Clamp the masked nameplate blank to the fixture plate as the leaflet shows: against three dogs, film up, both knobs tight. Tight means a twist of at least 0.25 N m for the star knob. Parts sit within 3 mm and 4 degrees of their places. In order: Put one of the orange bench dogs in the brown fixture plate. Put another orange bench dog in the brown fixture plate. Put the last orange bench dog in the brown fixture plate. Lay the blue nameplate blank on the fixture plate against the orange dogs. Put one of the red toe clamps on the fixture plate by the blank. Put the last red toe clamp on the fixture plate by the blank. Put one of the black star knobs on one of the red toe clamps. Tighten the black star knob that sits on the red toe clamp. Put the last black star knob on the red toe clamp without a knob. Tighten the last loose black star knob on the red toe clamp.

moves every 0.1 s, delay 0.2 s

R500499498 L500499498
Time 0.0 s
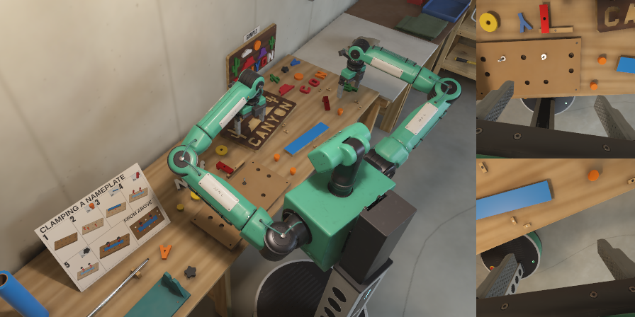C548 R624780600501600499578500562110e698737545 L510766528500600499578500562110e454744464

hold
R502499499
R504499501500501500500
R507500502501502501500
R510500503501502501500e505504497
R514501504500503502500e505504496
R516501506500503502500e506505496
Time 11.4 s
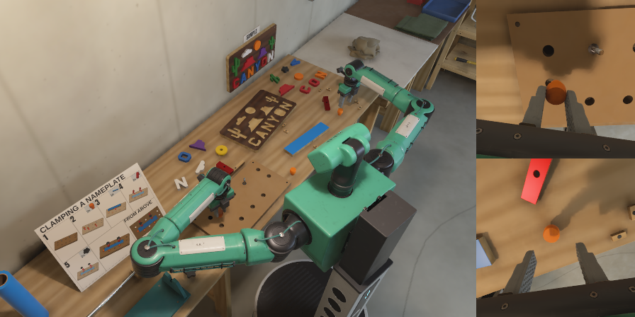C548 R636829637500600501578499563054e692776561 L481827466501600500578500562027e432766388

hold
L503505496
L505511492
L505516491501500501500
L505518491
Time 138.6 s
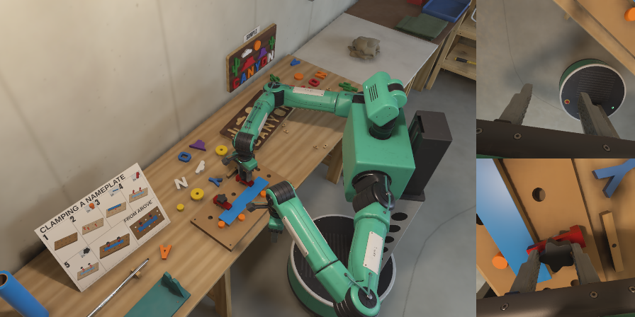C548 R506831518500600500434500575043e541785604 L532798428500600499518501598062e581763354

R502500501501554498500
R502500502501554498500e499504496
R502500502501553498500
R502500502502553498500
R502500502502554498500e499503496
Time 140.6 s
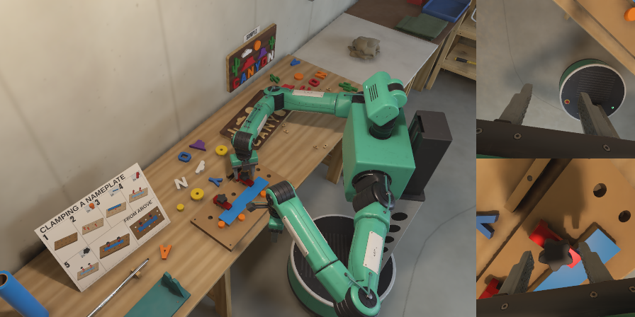C548 R506829519502600501597498523062e542790603 L532798428500600499518501598062e581763353

R505457540e512459534
R507457547499500500505e519460540
R507460550e522467539
R507463547500499501500e524465535
R506472536e520473526
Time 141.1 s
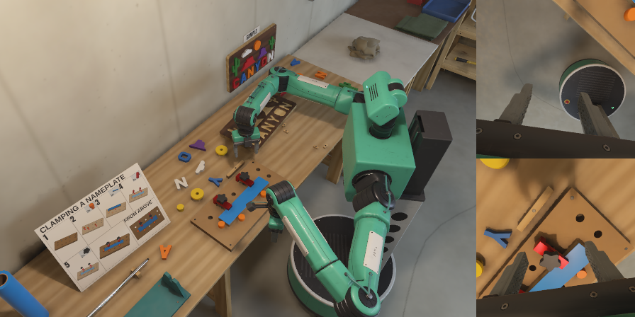C548 R508809536501600500597499522078e547774617 L532797428500600499518501598062e581763353

R504480524500500500500e514484517
R503491513e506496507
R501496505500500500505
hold
R501499500500500500497
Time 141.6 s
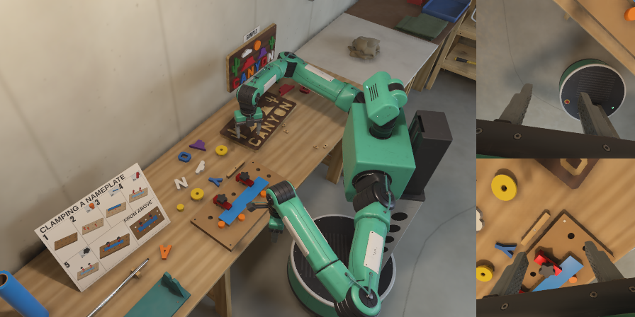C548 R510799550501600500597499523079e556762630 L532798428500600499518501598062e581763353

hold
hold
hold
hold
hold
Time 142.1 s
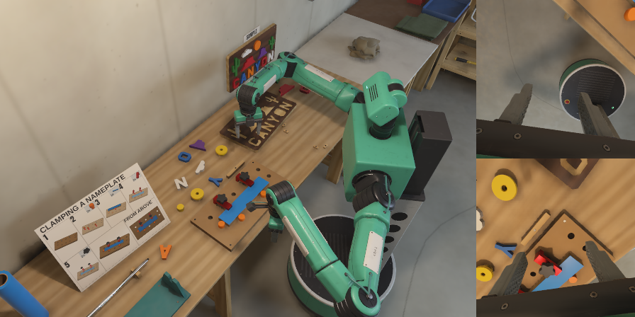C548 R510799550501600500597499523080e556763630 L532798428500600499518501598062e581764353

hold
hold
hold
hold
hold
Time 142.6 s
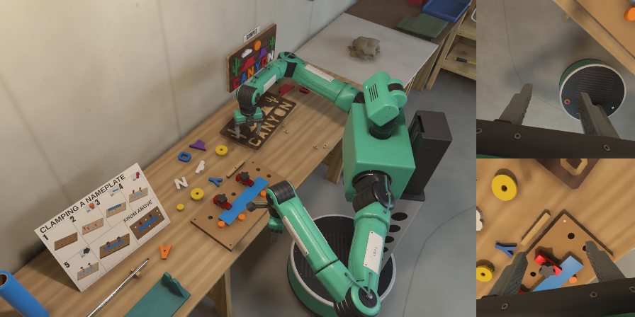C548 R510799550501600500597499523080e556763630 L532798428500600499518501598062e581764353

done
